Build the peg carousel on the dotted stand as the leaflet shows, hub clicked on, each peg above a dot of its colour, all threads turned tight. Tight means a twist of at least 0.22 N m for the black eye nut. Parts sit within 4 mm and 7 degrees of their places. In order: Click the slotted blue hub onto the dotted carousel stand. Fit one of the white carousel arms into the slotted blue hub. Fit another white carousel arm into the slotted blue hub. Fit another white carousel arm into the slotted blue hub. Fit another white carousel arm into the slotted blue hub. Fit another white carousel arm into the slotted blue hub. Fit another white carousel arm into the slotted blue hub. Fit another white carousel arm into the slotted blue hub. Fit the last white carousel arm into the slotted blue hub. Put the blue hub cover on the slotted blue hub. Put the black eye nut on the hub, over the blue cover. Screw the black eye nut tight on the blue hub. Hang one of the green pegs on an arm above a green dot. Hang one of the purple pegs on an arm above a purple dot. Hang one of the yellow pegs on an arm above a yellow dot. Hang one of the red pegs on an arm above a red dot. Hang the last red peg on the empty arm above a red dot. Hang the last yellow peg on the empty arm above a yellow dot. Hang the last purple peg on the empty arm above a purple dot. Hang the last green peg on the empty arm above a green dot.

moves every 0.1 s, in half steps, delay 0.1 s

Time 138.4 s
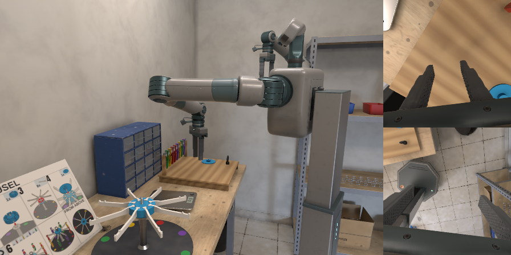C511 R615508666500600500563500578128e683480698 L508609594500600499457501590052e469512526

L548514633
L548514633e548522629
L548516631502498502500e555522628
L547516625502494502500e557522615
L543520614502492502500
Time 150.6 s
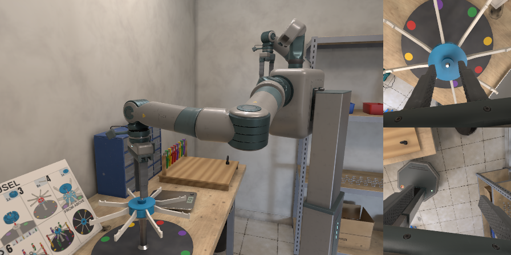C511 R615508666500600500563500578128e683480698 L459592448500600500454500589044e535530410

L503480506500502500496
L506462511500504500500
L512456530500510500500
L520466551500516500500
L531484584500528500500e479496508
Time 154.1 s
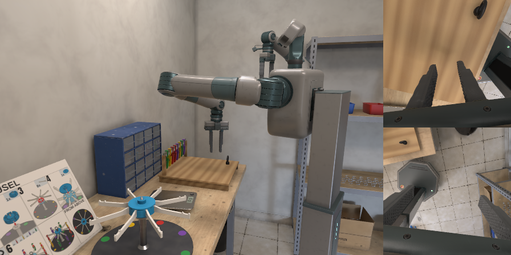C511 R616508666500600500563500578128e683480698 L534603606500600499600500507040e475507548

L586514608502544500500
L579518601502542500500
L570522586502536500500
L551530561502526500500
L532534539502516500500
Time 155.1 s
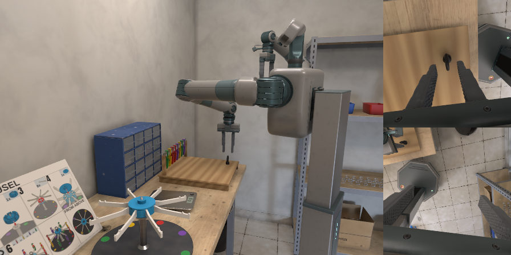C511 R615508666500600500563500578128e683480698 L553612631500600500596500472040e493515579

hold
hold
L499500494
hold
hold
hold
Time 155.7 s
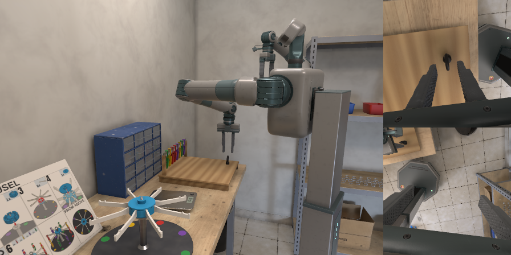C511 R616508666500600500563500578128e683480698 L553612631500600500596500472040e493515579

hold
L499508496500512500500
L499520496500522500500
L500528498500530500500e503512504
L502532498502530500500
L502542498502522500500
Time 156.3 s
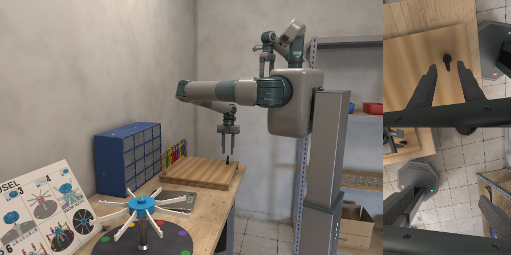C511 R615508666500600500563500578128e683480698 L553615631500600500593500462040e493517579

L501550496
L500546498
L500534498
L500518498
hold
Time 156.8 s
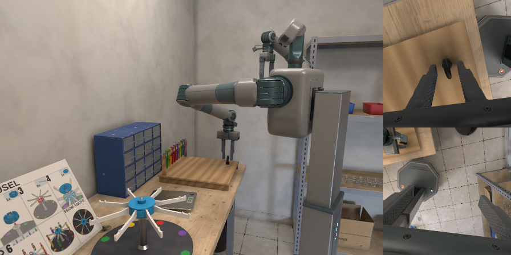C511 R615508666500600500563500578128e683480698 L553623631500600500589500454040e494523579

hold
hold
L501498496500500500460
hold
hold
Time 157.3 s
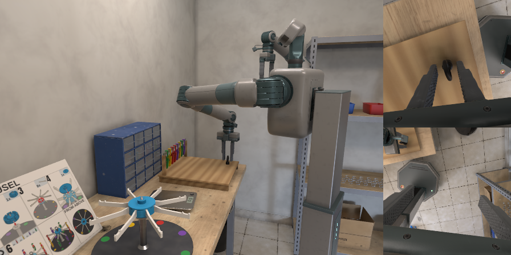C511 R616508666500600500563500578128e683480698 L553625631500600500589500454022e494523579

hold
L499496496
L497480493500498500500
L489462484500492500500
L472454463500482500500
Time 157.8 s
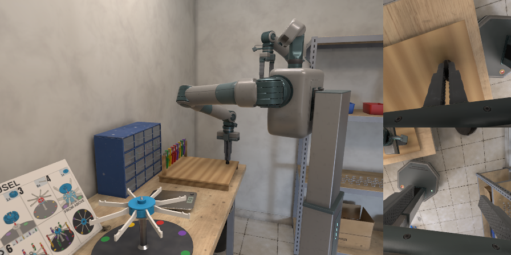C511 R616508666500600500563500578128e683480698 L553623631500600500589500454007e494523579

L458454441500472500500e457462449
L442464422500462500500
L433470409500456500500
L428474404500452500500
L428476402498450500500
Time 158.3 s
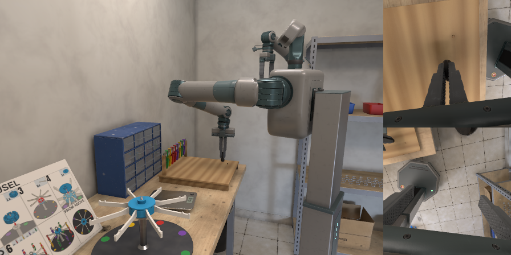C511 R615508666500600500563500578128e683480698 L544616619500600501596500473007e485516567

L428478402498450500500e446484390
L428478402498450500500e452480387
L428478400498450500500e454480377
L428478400500450500500e461480373
L428478400500450500500
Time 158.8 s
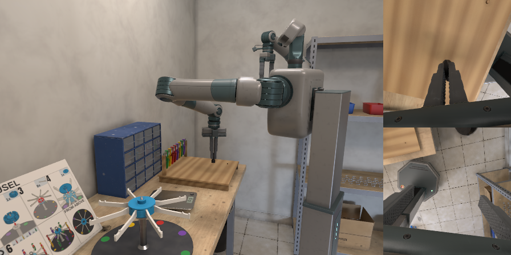C511 R616508666500600500563500578128e683480698 L527611597500600500599500512007e473513543

L428476402500450500500
L429478400498450500500
L428478402498450500500
L428478402498450500500
L428478402500450500500e507488356
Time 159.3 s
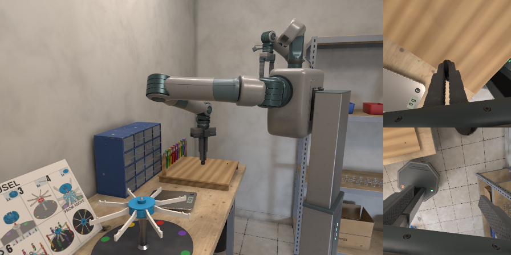C511 R615508666500600500563500578128e683480698 L512606577500600500588500547007e468510514

L429478400500450500500e515488358
L431476399500450500500e523490357
L435476397498450500500e529496358
L439478396498450500500e537498364
L444478393500450500500e547500365
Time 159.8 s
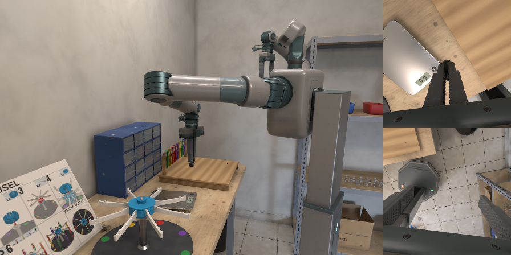C511 R615508666500600500563500578128e683480698 L499602559500600501568500573007e471508483

L450478391500452500500
L456478388500450500500
L459478386498450500500
L461478385498450500500
L463478385498450500500
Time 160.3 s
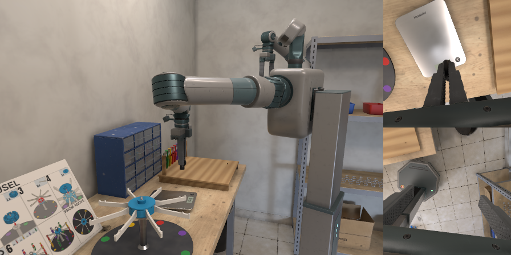C511 R615508666500600500563500578128e683480698 L487598534500600501535499594007e483509453

L463478385498450500500
L465478385498450500500
L465476385498450500500
L463476385498450500500
L465478385498450500500e586536430
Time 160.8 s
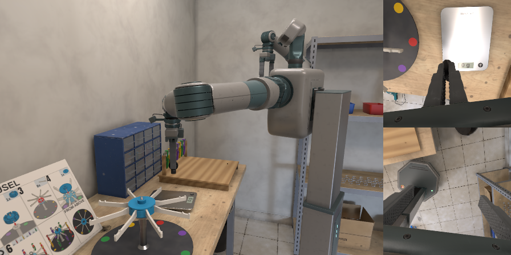C511 R615508666500600500563500578128e683480698 L479593510500600501499499600007e501516430

L465478385498450500500e582538439
L465478385498450500500e578540448
L463478385498452500500
L463478385498452500500
L463478385498450502500
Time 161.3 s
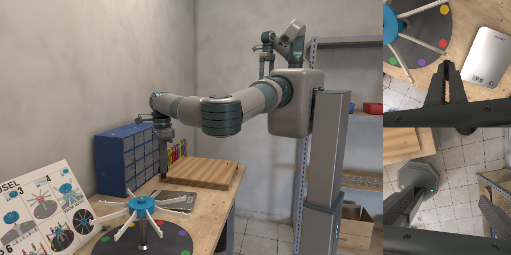C511 R615508666500600500563500578128e683480698 L471589486501600501464500593007e519523417

L465478385498450502500
L465476385498450502500e543520481
L466476386498450500500e536518485
L466478390498452500500e530516488
L471490402498458500500e521508492
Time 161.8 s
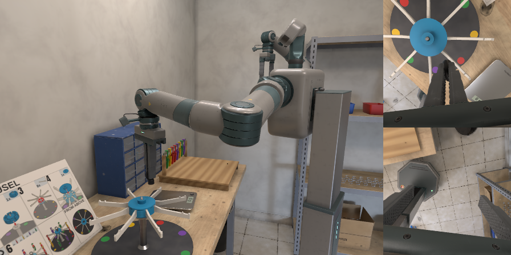C511 R615508666500600500563500578128e683480698 L464585465500600501436499577007e530528412

L474502418498464500500e513506495
L483516444498476500500
L490522467498486502500
L497518484
hold
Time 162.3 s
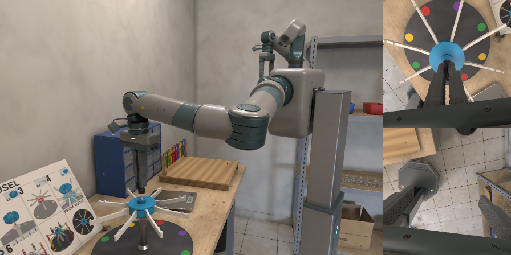C511 R615508666500600500563500578128e683480698 L458586449500600500419500559007e534529411

L504500499500498500500
hold
hold
L502498500
L502500502
L503504504
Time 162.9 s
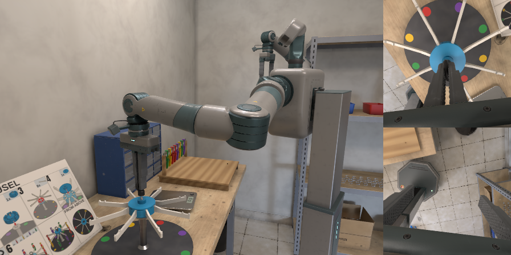C511 R615508666500600500563500578128e683480698 L458587448500600500419500558007e534529410

L503508504
L502510502
L502510502
L504510499
L504510499
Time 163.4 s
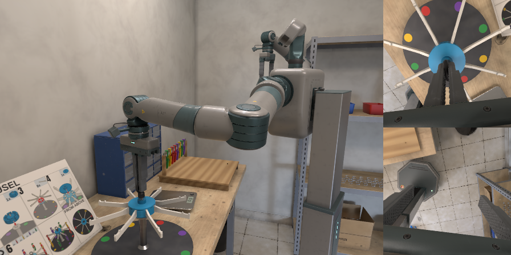C511 R615508666500600500563500578128e683480698 L458589449500600500419500558007e534529411

L504510499
L502508502
L502498500
hold
hold
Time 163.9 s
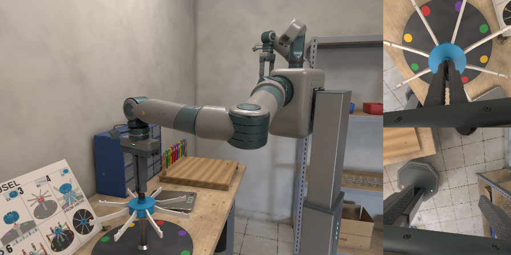C511 R615508666500600500563500578128e683480698 L459590448500600500419500558007e534529410

hold
hold
hold
L502498502500546502500
L502498502500590502500e500498500
L502498502500624500500
